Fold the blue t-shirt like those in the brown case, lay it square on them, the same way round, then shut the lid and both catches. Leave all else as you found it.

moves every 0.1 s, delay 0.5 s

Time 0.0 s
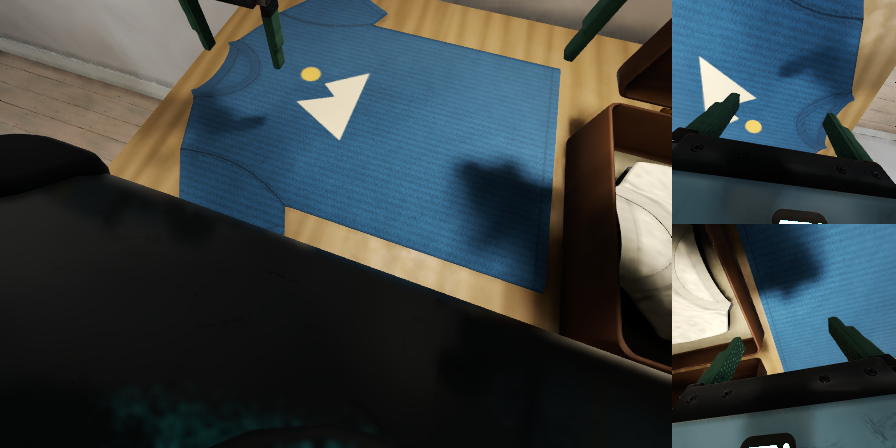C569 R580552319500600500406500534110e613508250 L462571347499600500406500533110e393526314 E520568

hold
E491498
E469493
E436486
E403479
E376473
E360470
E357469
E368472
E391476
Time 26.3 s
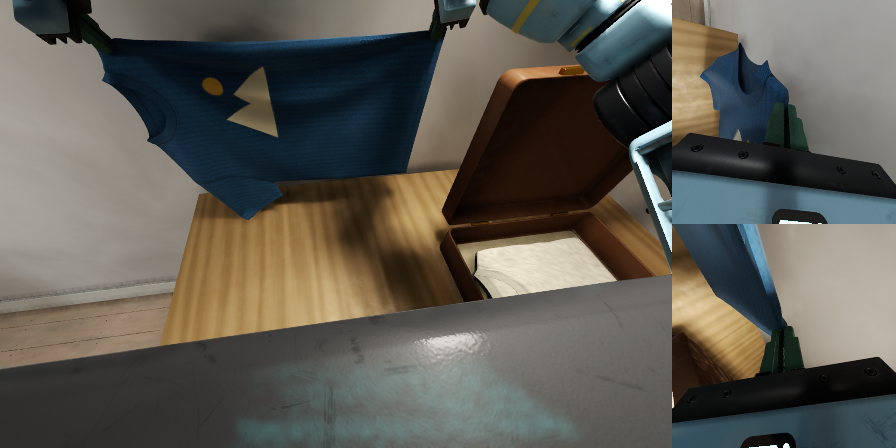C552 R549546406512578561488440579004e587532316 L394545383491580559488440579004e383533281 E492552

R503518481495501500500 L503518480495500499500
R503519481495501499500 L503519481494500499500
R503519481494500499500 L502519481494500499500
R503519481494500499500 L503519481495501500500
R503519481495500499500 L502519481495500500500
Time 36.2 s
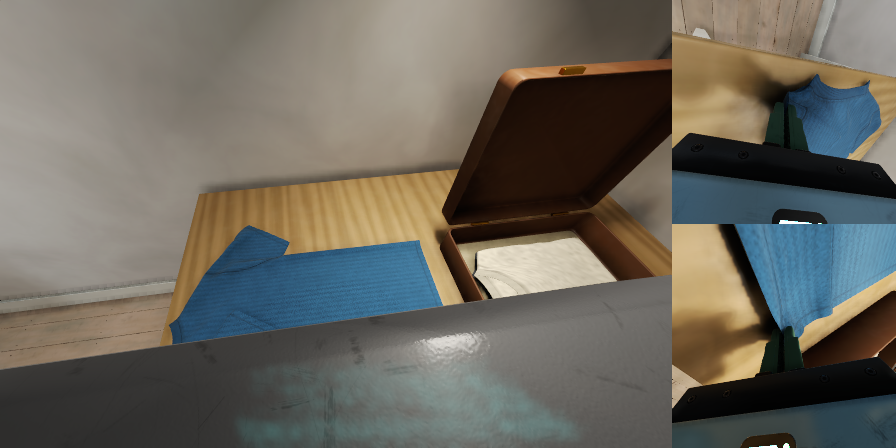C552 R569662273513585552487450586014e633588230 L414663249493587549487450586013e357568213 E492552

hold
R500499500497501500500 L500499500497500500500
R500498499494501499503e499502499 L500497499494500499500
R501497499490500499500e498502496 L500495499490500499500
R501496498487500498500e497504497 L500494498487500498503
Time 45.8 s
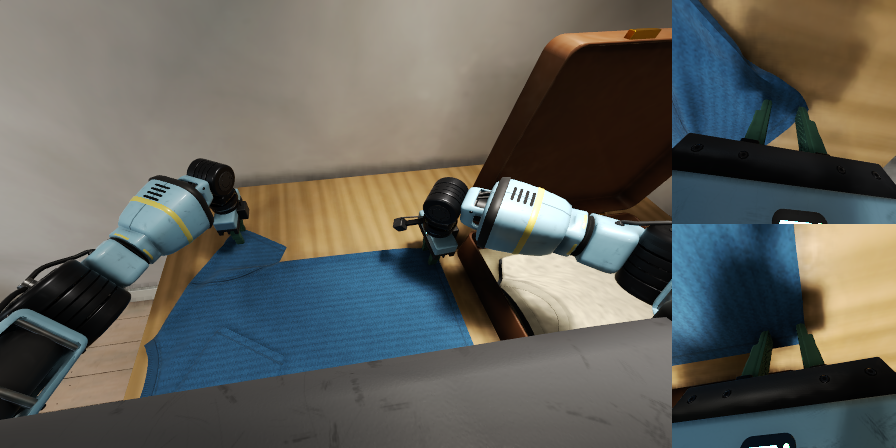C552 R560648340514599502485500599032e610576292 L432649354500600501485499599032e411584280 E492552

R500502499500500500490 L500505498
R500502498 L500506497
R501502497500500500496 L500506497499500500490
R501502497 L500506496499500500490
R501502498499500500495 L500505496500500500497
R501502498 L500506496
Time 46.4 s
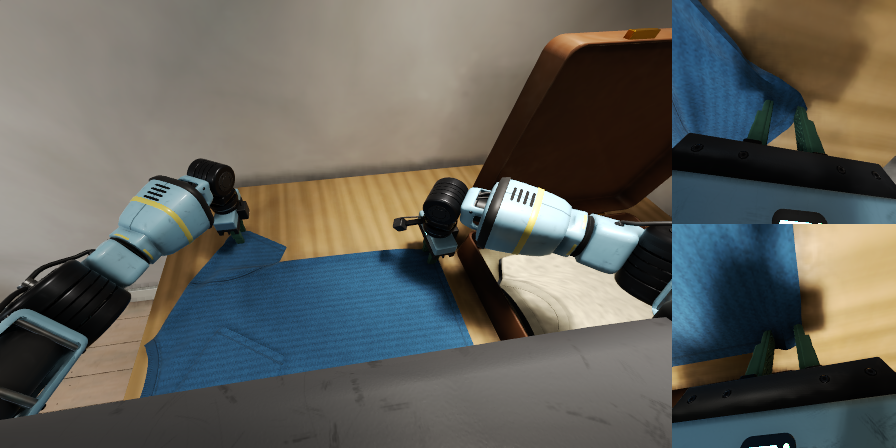C552 R560648339514599502486500599021e611576291 L432649353500600501485499599025e411584280 E492552

R501502498500500500497 L500506496499500500496
R501502497 L500506495
R501502497500500500497 L500506496499499500497
R500502497 L500506496
R500502497 L499506496
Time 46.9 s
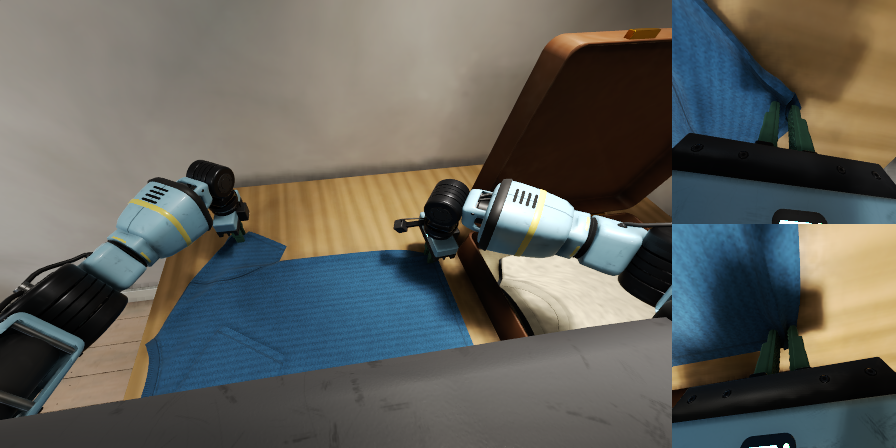C552 R560648338513599502485500599012e611576291 L432649352500600501486499599013e410585279 E492552

R501502497 L499506495
R501502497 L499506495
hold
hold
hold
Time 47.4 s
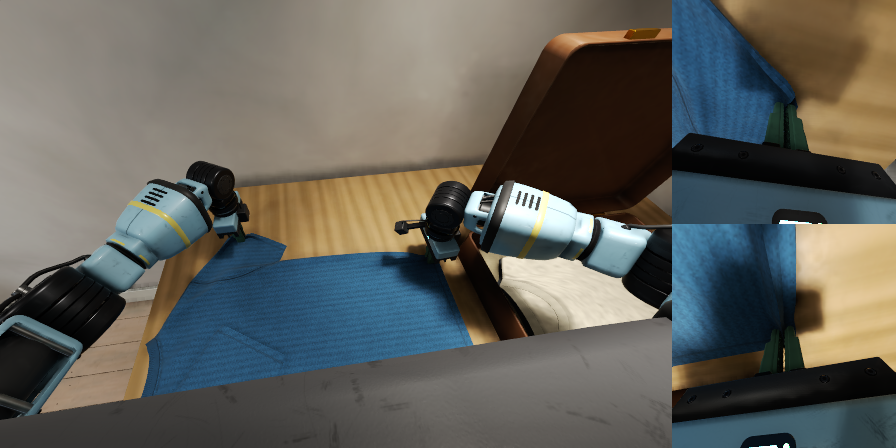C552 R560648337513599503485499599005e612576290 L433649351500600501485499599004e409586278 E492552

R501500499 L500500496
R501498499 L500494495
R501494499 L500485495
R500491498 L501477495
R500490497 L501473492
R501491497 L502473490
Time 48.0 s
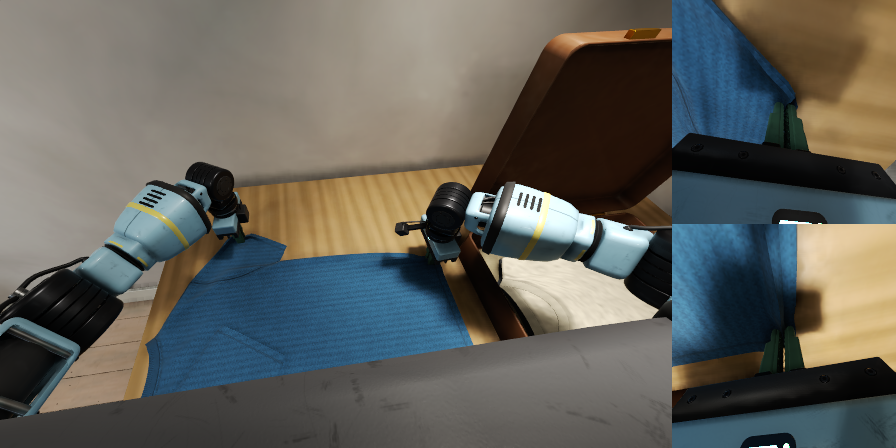C552 R561648336513599503485499599005e613576290 L433649351500600501485499599004e408586277 E492552

R501491497 L501475489
R500492496 L502475488
R501492495 L502476485
R501492494 L503476482
R501493494 L503477480e485494494
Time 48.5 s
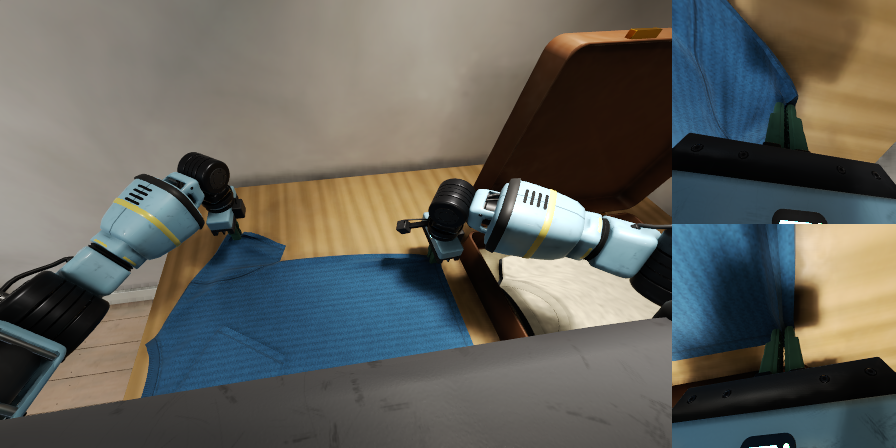C552 R561644335513599502485500599004e614574289 L433638347500600500485500599003e403584275 E492552

R501493493 L503478478e481487495
R501494493 L503480477e479482495
R501494493 L503483476e479480495
R501496492 L504486476e481482494
R501496492 L504488476e483485494
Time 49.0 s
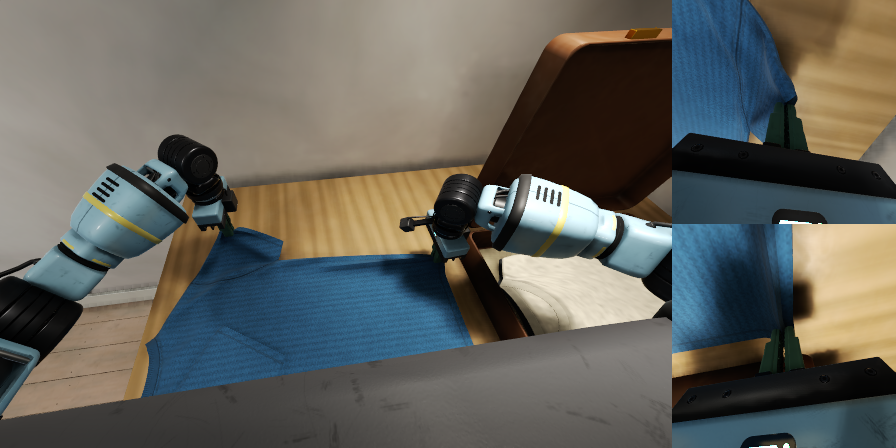C552 R561639332513599502485500599004e617572288 L434625339500600501485499599003e396582272 E492552

R502496492 L504489475e485487493
R502497492 L504490474e487490492
R501497492 L504490473e486488492
R501498491 L504493471e487489492
R501498491 L504494472
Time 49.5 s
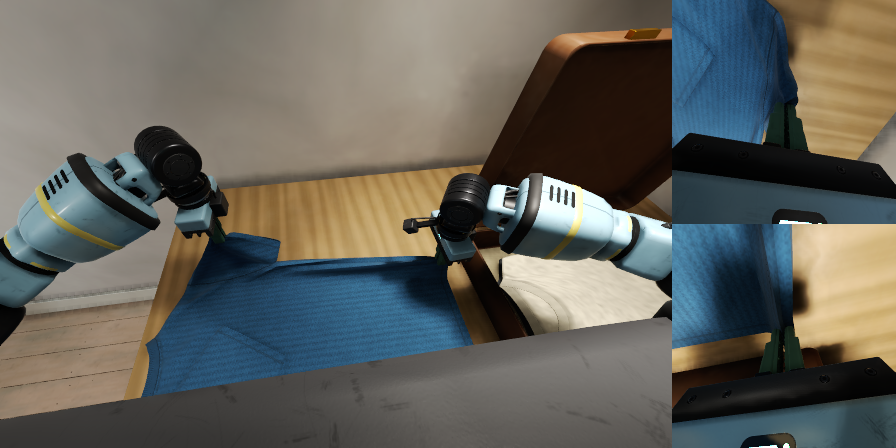C552 R562636329513599502485500599004e619571286 L436615326500600500485499599003e385573269 E492552

R501498492 L504495475
R501499493 L503498480
R501499496 L502499486
R501500498 L501500493
L500500498
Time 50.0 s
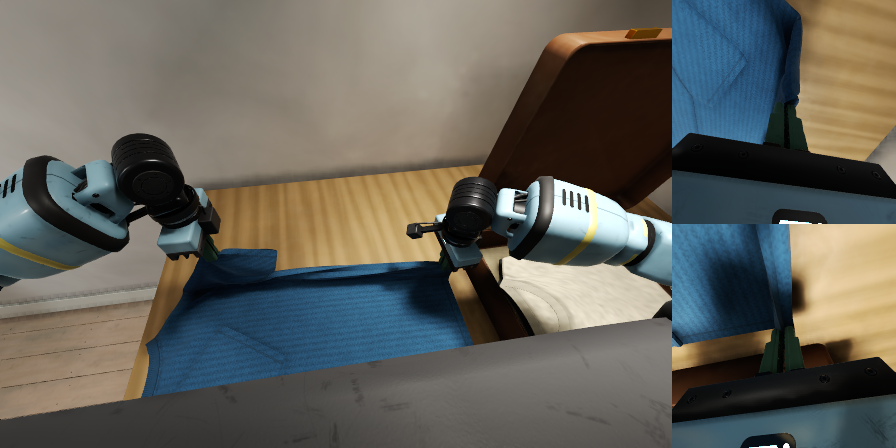C552 R563634324513599502485500599004e621570284 L439610311500600500485499599003e378568264 E492552

hold
hold
hold
R499500501 L500500501 B499500500
R499500502 L499500502 B498499500
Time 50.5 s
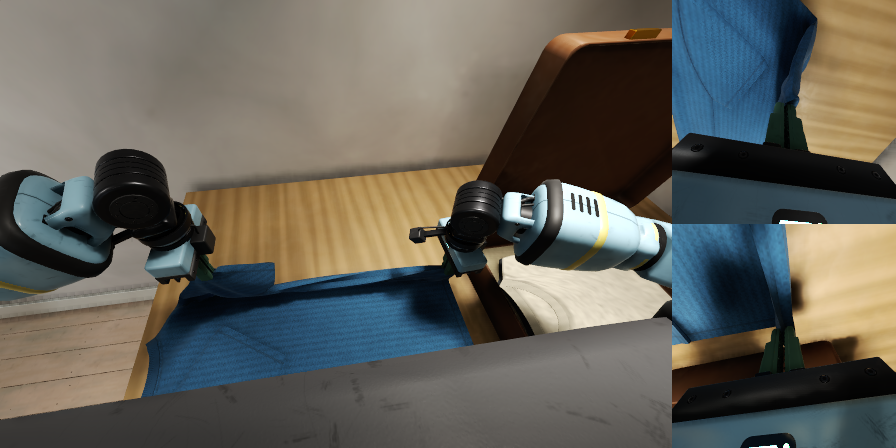C552 R563634322513599502485500599004e622569283 L440609303500600500485500599003e376568262 E492552

R499500503e498497504 L498500503 B497499500
R498500504 L498500505 B495498500
R497500506 L497500506 B494498500
R496500507 L497499507 B493498500
R496500508 L496500508 B491497500
R496500509 L495500509 B490496500
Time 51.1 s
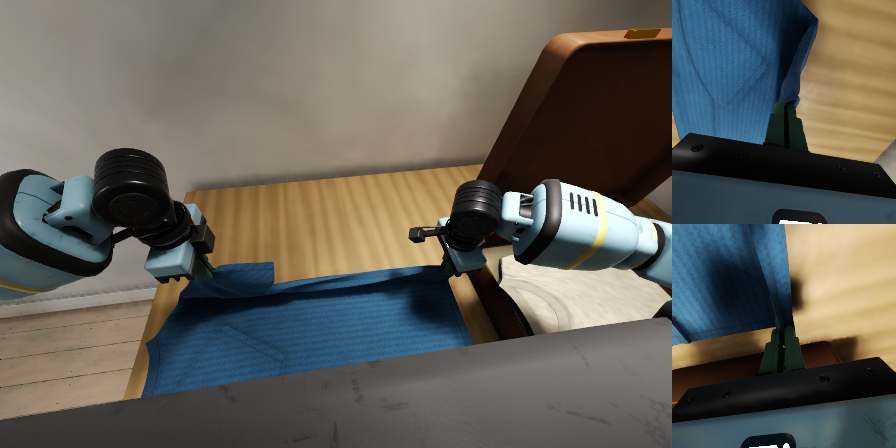C552 R563634322513599502485500599004e622569284 L439609304500600500485500599003e376568262 E492552

R495500510 L495500510 B489496500
R495500512 L495500511 B488496500
R494500513 L494500512 B487496500
R493499513 L493500513 B487495500
R493500513 L493500513 B486495500
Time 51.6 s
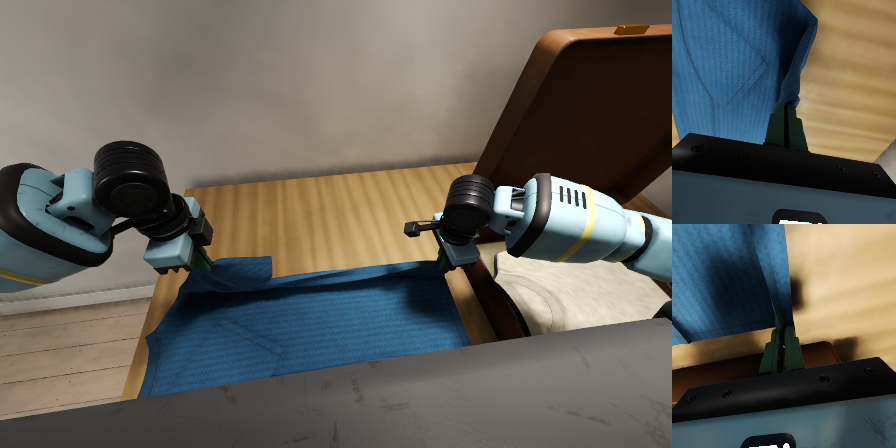C552 R561634326513599502485500599004e619570287 L437609308500600500485500599003e377568263 E492552

R493500514 L494500514 B485495500
R493500514 L493499514 B485495499
R493500514 L492499514 B485495499
R493500515 L493500515 B484495500
R493500515 L493500515 B484494500
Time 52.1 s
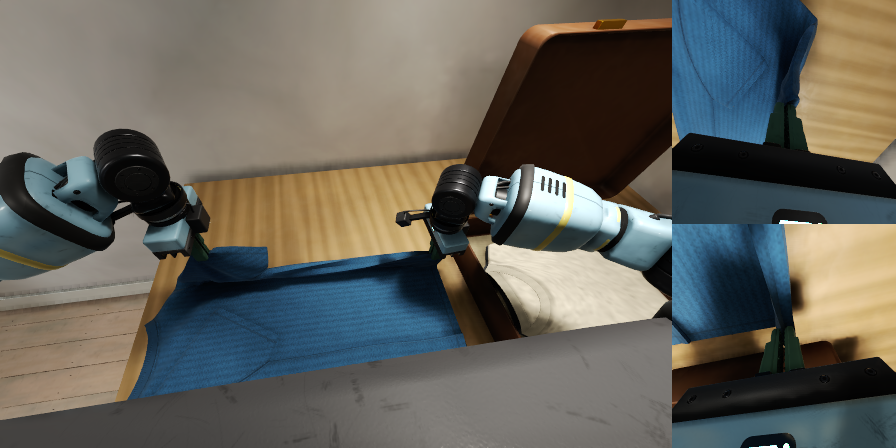C552 R557634333513599502485500599004e614571291 L434609315500600500485500599003e377567264 E492552

R492500514 L493500514 B485494500
R493500514 L493500514 B485495500
R493500514 L493500515 B485495500
R493500514e488497509 L493500514 B485495500
R494500513 L494500513 B486495500
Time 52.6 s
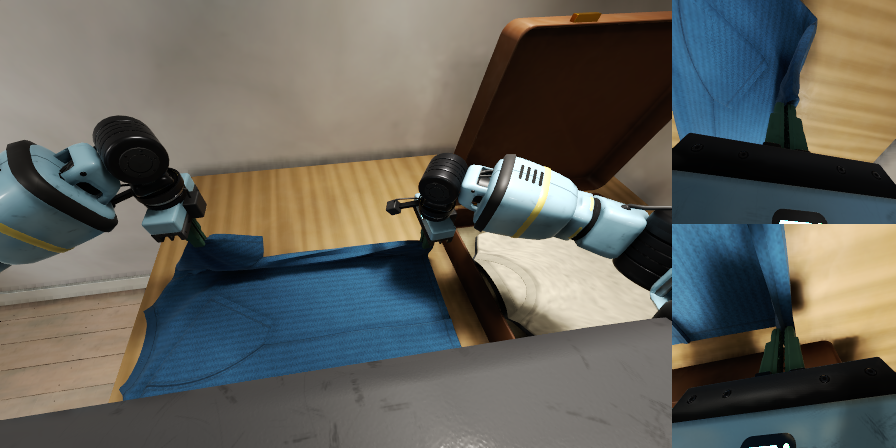C552 R553634341513599502485500599004e608572295 L430609323500600500485500599003e379566266 E492552

R494500512 L494500512 B487496500
R494500512 L494500512 B488496500
R494500511 L494500511 B489496500
R495500510 L495500509 B490496500
R496500508 L496500508 B491497500
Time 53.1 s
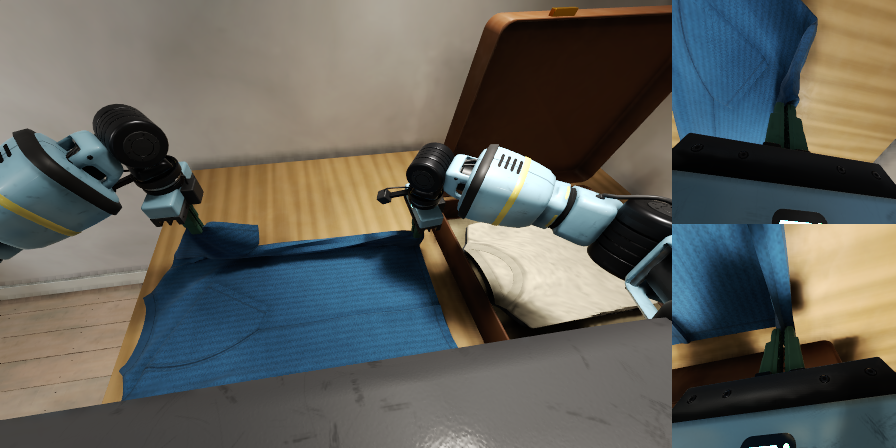C552 R549634349513599502485500599004e601571300 L426609331500600500485500599003e381565270 E492552

R497500507 L496500508 B492497500
R497500506 L496500507 B493498500
R497500505 L498500505 B494498500
R498500504 L499500503 B496499500
L499500502 B498499500
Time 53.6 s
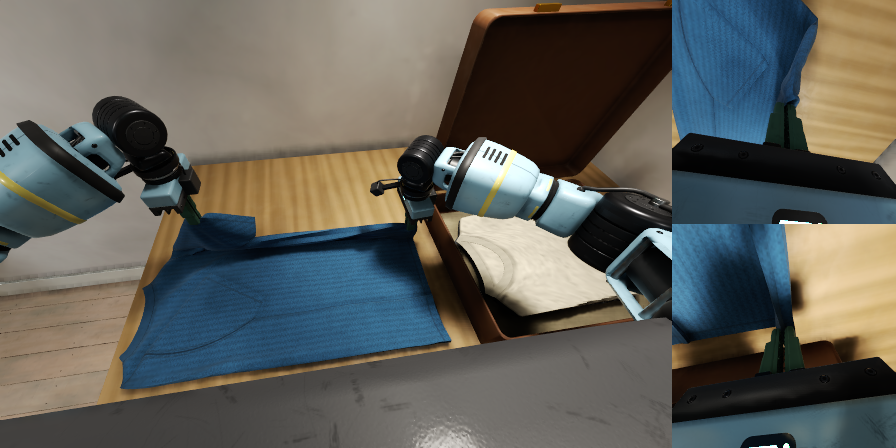C552 R546634354513599502485500599004e596572302 L423609336500600500485500599003e383564271 E492552

R500501502
R500501501 L499501501
hold
hold
hold
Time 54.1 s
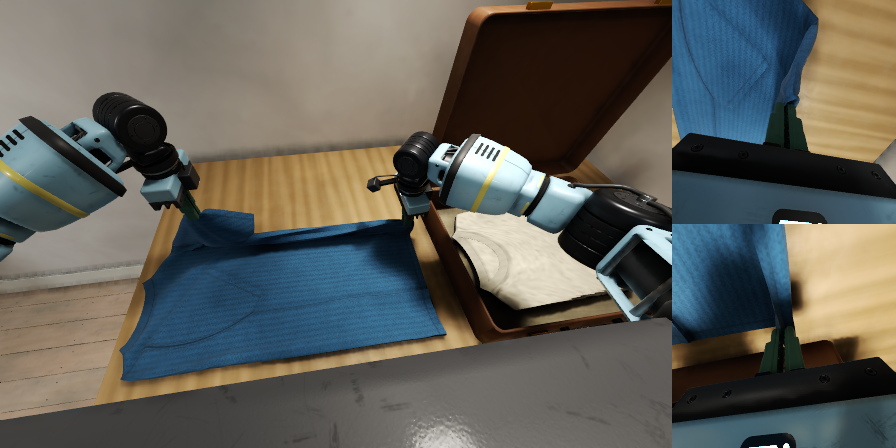C552 R545634357513599502485500599004e594572303 L422608338500600500485500599003e384564272 E492552

R500500500
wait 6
R500500499501500500500 L501500495501500500500
R500500497503500500500 L502500489503500500500
R501501495505500501500 L502501483505500501500
R501501493506500501500 L502502479506500501500
R501502493507500501500 L503504475507500501500
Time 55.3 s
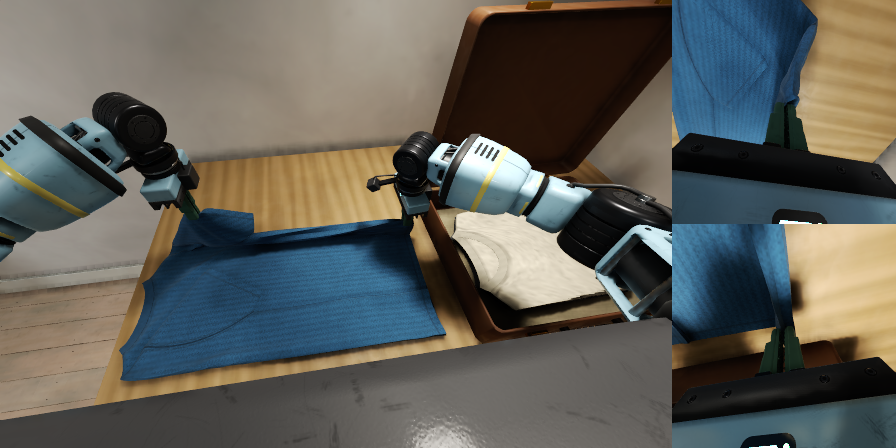C552 R545634357513599502485500599004e594572303 L422609338500600500485500599003e384564272 E492552

R501502493508500501500 L503506475507500501500
R501502493508500501500 L503508475507500501500
R501502493507500501500 L503508475507500501500
R501502494507500501500 L503508476507500501500
R501503494507499501500 L503509478508500501500
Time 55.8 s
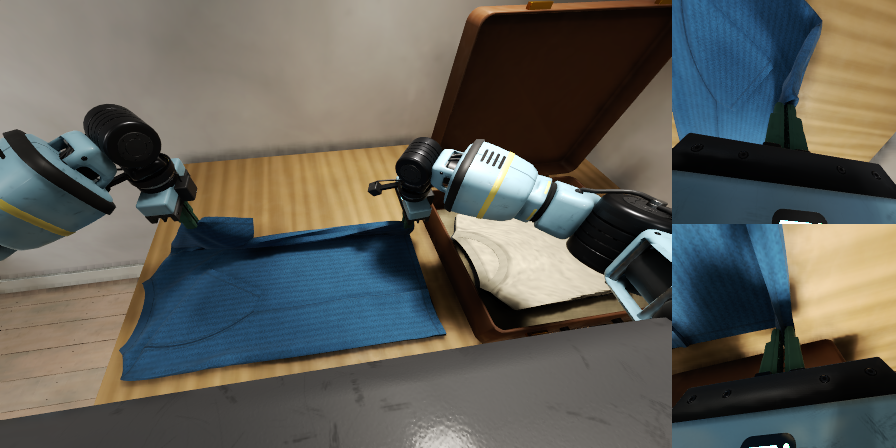C552 R545634354512599510485492599004e599573300 L423609330499600508485492599003e377566264 E492552

R501503494508500501500 L503511479507500501500
R501503494508500501500 L503513479507500501500
R501504494507500501500 L503515480507500501500
R500504495507500501500 L503518481507500501500
R500504495507500501500 L503520482507500501500
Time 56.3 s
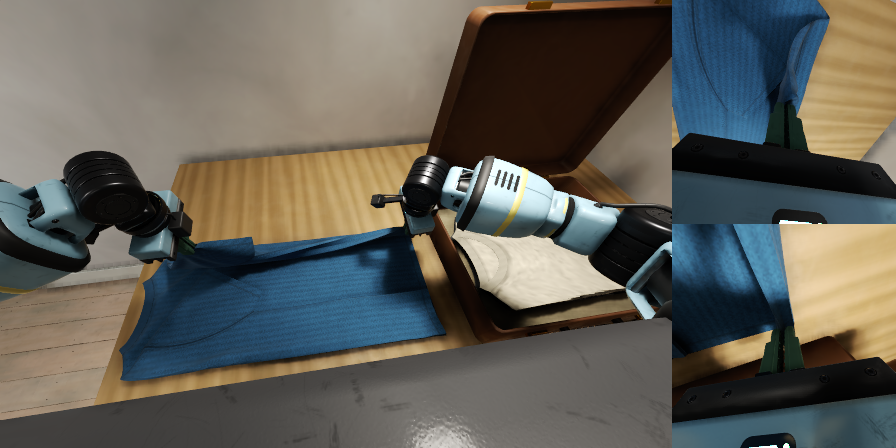C552 R546636351510597524486478596004e605574296 L425613317496597522485477596003e369569252 E492552

R501504495507500501500e507501494 L502522483507500501500
R501505496508500501500e507501494 L502523484507500501500
R500505496508500501500 L502523485507500501495
R501506496507500501500 L501523487508500501500
R501506497507500501500e504510490 L501523488508500501500
